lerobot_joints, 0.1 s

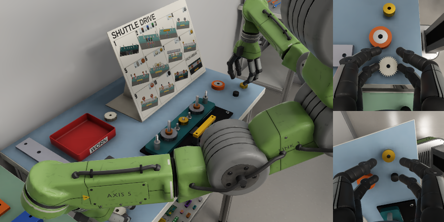R joints 30 -25 58 75 52 -137 -144, 384 -374 932, 0 0 -100, -97 26 0, 40, tips 18 -28 146, 18 28 147, -18 28 147, -18 -28 147. L joints 40 -18 68 37 85 -142 20, 389 305 907, 0 -60 -80, -100 0 0, 25, tips 18 21 147, 18 -20 147, -18 -25 148, -18 25 148. Torso joints 815. Base. Camera 37 637 1530, 45 -67 -59, -82 -57 2
{"right_j1.pos": 30.4, "right_j2.pos": -25.5, "right_j3.pos": 57.9, "right_j4.pos": 74.9, "right_j5.pos": 52.0, "right_j6.pos": -137.0, "right_j7.pos": -143.6, "right_grip.pos": 32, "right_thumb_x.pos": 18.5, "right_thumb_y.pos": -28.1, "right_thumb_z.pos": 146.2, "right_index_x.pos": 18.4, "right_index_y.pos": 28.0, "right_index_z.pos": 146.7, "right_middle_x.pos": -18.4, "right_middle_y.pos": 28.0, "right_middle_z.pos": 146.6, "right_ring_x.pos": -18.4, "right_ring_y.pos": -28.4, "right_ring_z.pos": 146.6, "left_j1.pos": 40.0, "left_j2.pos": -18.1, "left_j3.pos": 68.2, "left_j4.pos": 36.8, "left_j5.pos": 84.9, "left_j6.pos": -142.1, "left_j7.pos": 19.9, "left_grip.pos": 20, "left_thumb_x.pos": 18.5, "left_thumb_y.pos": 21.0, "left_thumb_z.pos": 146.7, "left_index_x.pos": 18.4, "left_index_y.pos": -20.3, "left_index_z.pos": 146.6, "left_middle_x.pos": -18.4, "left_middle_y.pos": -24.9, "left_middle_z.pos": 147.9, "left_ring_x.pos": -18.4, "left_ring_y.pos": 25.4, "left_ring_z.pos": 147.9, "t1.pos": 815.0, "forward.pos": 0.0, "left.pos": 0.0, "turn_left.pos": 0.0}

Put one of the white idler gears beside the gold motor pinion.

{"right_j1.pos": 30.4, "right_j2.pos": -25.5, "right_j3.pos": 58.0, "right_j4.pos": 74.9, "right_j5.pos": 52.1, "right_j6.pos": -137.1, "right_j7.pos": -143.6, "right_grip.pos": 32, "right_thumb_x.pos": 18.5, "right_thumb_y.pos": -28.0, "right_thumb_z.pos": 146.2, "right_index_x.pos": 18.4, "right_index_y.pos": 27.8, "right_index_z.pos": 146.8, "right_middle_x.pos": -18.4, "right_middle_y.pos": 28.1, "right_middle_z.pos": 146.5, "right_ring_x.pos": -18.4, "right_ring_y.pos": -27.7, "right_ring_z.pos": 146.5, "left_j1.pos": 39.8, "left_j2.pos": -19.7, "left_j3.pos": 70.9, "left_j4.pos": 36.2, "left_j5.pos": 86.3, "left_j6.pos": -143.4, "left_j7.pos": 21.5, "left_grip.pos": 20, "left_thumb_x.pos": 18.5, "left_thumb_y.pos": 20.7, "left_thumb_z.pos": 146.2, "left_index_x.pos": 18.4, "left_index_y.pos": -20.7, "left_index_z.pos": 146.5, "left_middle_x.pos": -18.4, "left_middle_y.pos": -15.4, "left_middle_z.pos": 145.4, "left_ring_x.pos": -18.4, "left_ring_y.pos": 12.8, "left_ring_z.pos": 145.4, "t1.pos": 814.9, "forward.pos": 0.1, "left.pos": 0.0, "turn_left.pos": 0.0}
